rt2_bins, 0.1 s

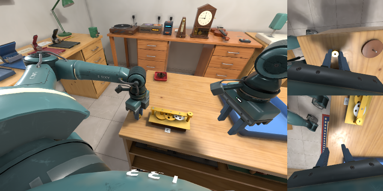R 418 -24 144, 0 -1 -100, 71 71 -1, 40. L 355 283 15, -1 0 -100, 99 10 -1, 21. Base. Head 38 42. Camera 95 51 448, 59 46 -67, 61 -79 0

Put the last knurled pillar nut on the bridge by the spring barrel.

0 128 128 128 128 128 128 162 128 128 138 128 128 128 228 128 128 128 128 128
